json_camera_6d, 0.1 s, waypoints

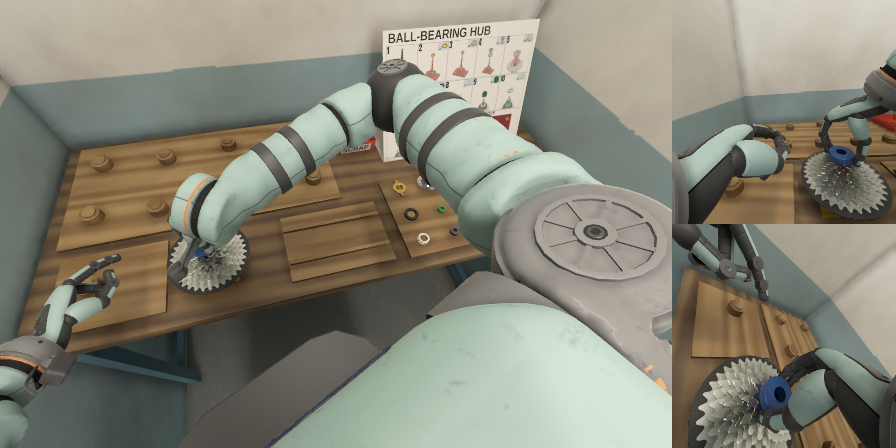R -246 36 527, -5 54 84, -81 -52 29, 41, tips 14 13 105, 18 66 105, 3 66 105. L -317 100 441, 43 -6 90, 60 77 -23, 0, tips 27 -66 80, 24 -92 102, 4 -34 54. Base. Camera 578, 5 -54 -84
{"right": {"position": [-0.246, 0.036, 0.527], "rotation": [-0.587, 0.665, -0.462, -0.808, -0.516, 0.285], "gripper": 0.041, "thumb": [0.014, 0.013, 0.105], "index": [0.018, 0.066, 0.105], "middle": [0.003, 0.066, 0.105]}, "left": {"position": [-0.317, 0.100, 0.441], "rotation": [0.680, -0.637, -0.363, 0.596, 0.769, -0.234], "gripper": 0.000, "thumb": [0.027, -0.066, 0.080], "index": [0.024, -0.092, 0.102], "middle": [0.004, -0.034, 0.054]}, "base": [0.000, 0.000, 0.000]}

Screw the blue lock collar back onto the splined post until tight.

{"right": {"position": [-0.245, 0.035, 0.527], "rotation": [-0.165, 0.825, -0.540, -0.985, -0.163, 0.051], "gripper": 0.045, "thumb": [0.013, 0.011, 0.105], "index": [0.018, 0.068, 0.105], "middle": [0.003, 0.070, 0.105]}, "left": {"position": [-0.317, 0.100, 0.441], "rotation": [0.680, -0.642, -0.355, 0.602, 0.765, -0.230], "gripper": 0.000, "thumb": [0.028, -0.065, 0.079], "index": [0.024, -0.092, 0.102], "middle": [0.004, -0.034, 0.054]}, "base": [0.000, -0.001, -0.001]}
